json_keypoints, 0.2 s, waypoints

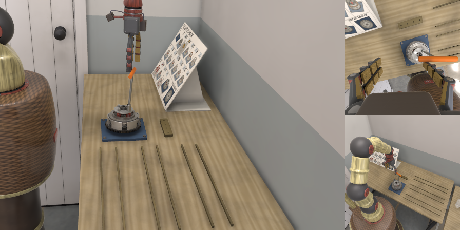R 459 147 1049, -1 0 -100, -13 -99 1, 113. Base. Camera 469 -1273 1544, 9 89 -44, 100 -8 6
{"arm": {"points": [460.1, 147.2, 1169.4, 467.3, 212.5, 1049.0, 450.5, 80.8, 1049.8]}, "base": [0.0, 0.0, 0.000]}

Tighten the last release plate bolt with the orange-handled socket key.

{"arm": {"points": [488.9, 127.6, 1169.3, 494.0, 193.8, 1049.3, 482.1, 61.5, 1049.3]}, "base": [0.0, -0.1, 0.000]}
